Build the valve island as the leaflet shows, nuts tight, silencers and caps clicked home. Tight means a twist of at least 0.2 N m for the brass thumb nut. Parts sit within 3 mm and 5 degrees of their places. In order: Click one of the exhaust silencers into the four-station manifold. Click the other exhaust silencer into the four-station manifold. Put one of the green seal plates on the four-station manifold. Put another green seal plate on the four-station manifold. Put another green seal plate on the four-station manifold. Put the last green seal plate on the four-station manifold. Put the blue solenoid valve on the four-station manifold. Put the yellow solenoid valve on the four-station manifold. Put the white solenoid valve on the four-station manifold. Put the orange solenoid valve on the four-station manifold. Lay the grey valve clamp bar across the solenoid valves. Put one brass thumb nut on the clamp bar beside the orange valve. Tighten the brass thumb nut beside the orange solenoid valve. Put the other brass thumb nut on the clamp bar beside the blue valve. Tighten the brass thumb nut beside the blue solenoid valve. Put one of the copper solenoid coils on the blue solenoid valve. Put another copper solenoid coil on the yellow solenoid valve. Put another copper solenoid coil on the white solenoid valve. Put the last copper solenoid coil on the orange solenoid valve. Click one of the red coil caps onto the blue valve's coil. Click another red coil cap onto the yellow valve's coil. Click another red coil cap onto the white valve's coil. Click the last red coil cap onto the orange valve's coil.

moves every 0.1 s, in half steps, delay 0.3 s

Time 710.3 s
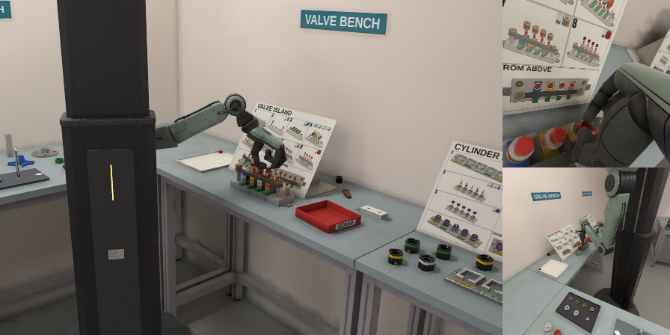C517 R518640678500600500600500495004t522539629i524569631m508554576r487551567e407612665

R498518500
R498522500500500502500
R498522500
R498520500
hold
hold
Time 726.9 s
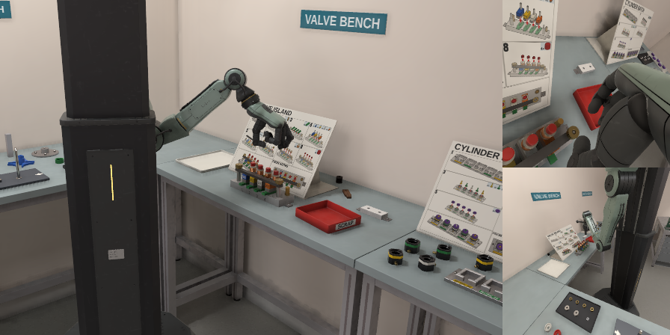C517 R518618666501600501595500469024t522526629i523586630m508552589r487548579e417609665

done
